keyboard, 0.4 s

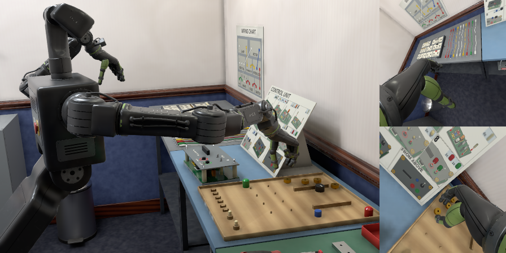R 294 508 1410, -1 100 -2, 91 2 42, 36, tips 15 21 124, 24 73 126, 7 72 125, -10 40 66, -22 39 60. L -350 258 1868, 0 100 -1, -70 -1 -71, 96, tips 15 12 123, 21 -106 124, 4 -106 125, -13 -107 122, -28 -104 102. Base. Camera 579, -1 25 97, 100 5 0

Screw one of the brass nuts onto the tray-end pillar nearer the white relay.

R> f13
